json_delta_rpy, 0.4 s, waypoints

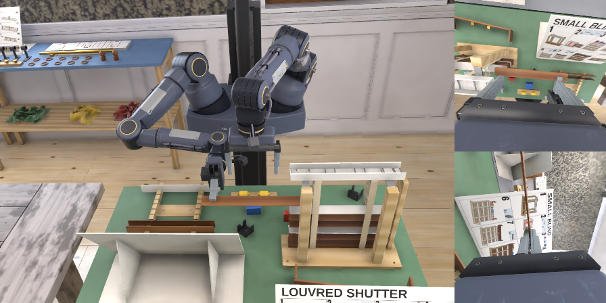R 583 -82 205, 98 -1 -18, 18 0 98, 2. L 635 43 358, 0 0 -100, 0 -100 0, 110. Base. Camera 1456 75 1019, -80 -9 -59, -7 100 -7

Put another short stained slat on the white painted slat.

{"right": {"position": {"x": -0.6, "y": 148.4, "z": 0.3}, "rotation": {"roll": -0.2, "pitch": -0.5, "yaw": 0.5}, "grip": 0.00}, "left": {"position": {"x": 0.0, "y": 0.1, "z": 0.0}, "rotation": {"roll": -0.1, "pitch": 0.0, "yaw": 0.0}}, "base": {"forward": 0.0, "left": -0.2, "turn_left": 0.0}}
